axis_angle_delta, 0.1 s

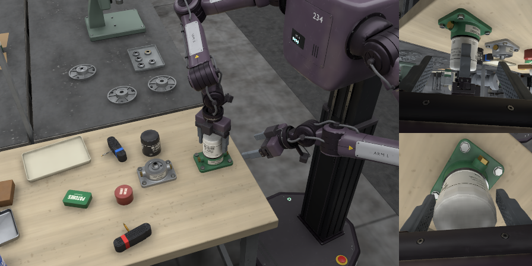R 370 -120 879, 0 0 -100, -50 86 0, 82. L 290 -2 932, 46 -67 -59, 82 57 0, 88. Base. Camera 859 814 1859, -32 -68 -66, -89 45 -3

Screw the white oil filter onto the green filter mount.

right position: 0.0 0.1 0.0; rotation: 0.00 0.00 1.00 25.5
left position: 0.0 0.0 0.0
base: 0.0 0.0 0.0
